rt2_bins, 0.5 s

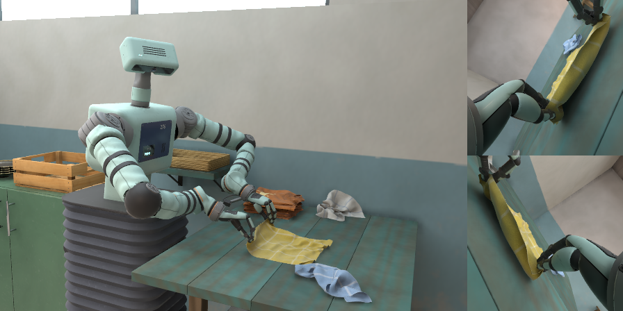R 470 -42 847, 47 -1 -88, 84 29 45, 0, tips 14 41 104, 19 48 105, 3 42 105. L 474 167 848, 48 8 -87, -84 32 -43, 0, tips 12 -32 105, 17 -41 105, 4 -38 105. Base. Camera 931 -1255 1324, -39 91 -16, 92 40 3

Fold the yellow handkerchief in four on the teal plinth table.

0 114 128 114 127 123 128 255 128 128 128 128 128 128 128 128 128 113 129 114 129 125 126 254 128 128 128 128 128 128 128 128 128 128 128 128
